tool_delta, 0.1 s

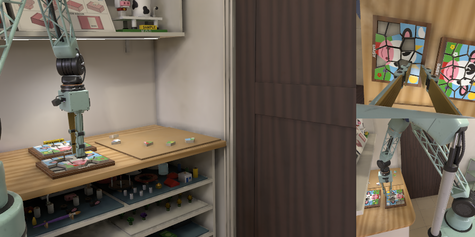R -414 381 1424, 0 100 0, -60 0 80, 32. Base. Camera 425, -1 18 98, 100 3 0

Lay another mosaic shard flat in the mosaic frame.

R500500501500500500515 B500500500
